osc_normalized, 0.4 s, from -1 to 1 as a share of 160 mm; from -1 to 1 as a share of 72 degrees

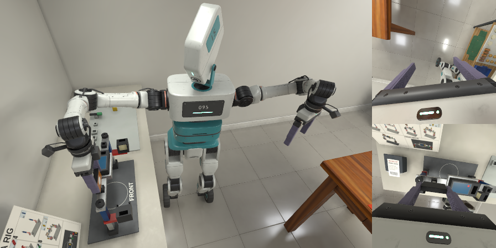R 447 -455 337, 0 1 -100, -99 -12 -1, 79. L 316 415 349, 0 0 -100, 48 -88 0, 128. Base. Camera 888 -208 989, -73 13 -67, 13 99 4

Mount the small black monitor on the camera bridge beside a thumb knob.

[-0.001, 0.004, -0.047, 0.000, 0.000, 0.000, -0.08, 0.000, 0.000, 0.000, 0.000, 0.000, 0.000, -1.00, 0.000, 0.000, 0.000]
